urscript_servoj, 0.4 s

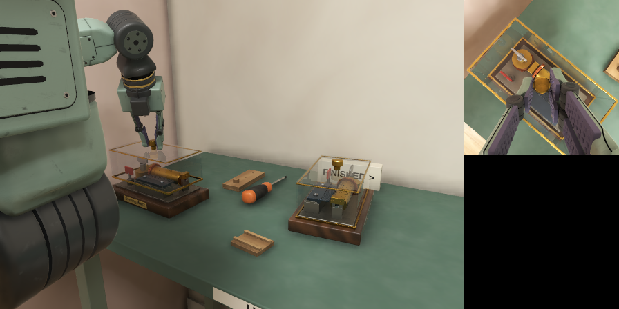R joints -93 105 70 121 92 86 -63, 653 246 968, 40 25 -88, 52 -85 0, 20. Torso joints 593. Base. Camera 80 -282 1143, 84 47 -28, 48 -88 -3
servoj([-1.6313, 1.8264, 1.2149, 2.1143, 1.5996, 1.5045, -1.0941])
rq_move(212)
set_torso([0.593])
set_base([0.000, 0.000, 0.0000])

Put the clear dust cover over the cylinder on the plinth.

servoj([-1.6365, 1.8052, 1.2510, 2.1418, 1.6358, 1.4834, -1.1111])
rq_move(255)
set_base([0.000, 0.000, -0.0001])
